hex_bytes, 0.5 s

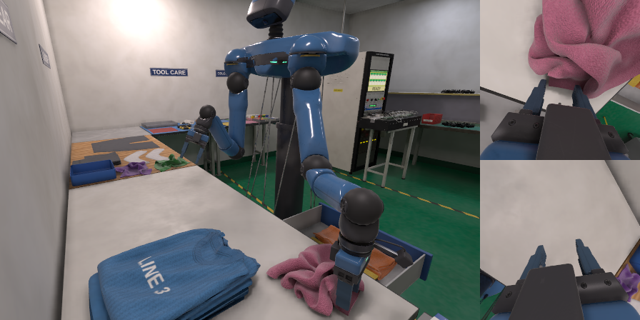R -229 313 1053, -36 87 -35, -92 -38 1, 61. L 246 460 446, 0 100 0, 66 1 75, 54. Base. Camera 1278, 0 29 96, 100 1 0

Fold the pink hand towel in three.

8008008008008008005AA8138699147FC8038096E0800800800
